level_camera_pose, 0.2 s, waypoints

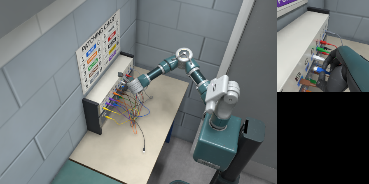R -45 1134 1122, -48 85 21, 40 0 91, 0, tips 18 36 106, 18 56 108, 6 45 63, -10 43 56, -22 42 51. Base. Camera 1345, 3 72 69, 100 -4 0
R489783531452585521540500591000t500500500i500500500m500500500r500500500l500500500 B500500500

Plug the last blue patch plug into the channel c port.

R489784531452585521540500592000t500506497i501494496m500500499r500500499l501500500
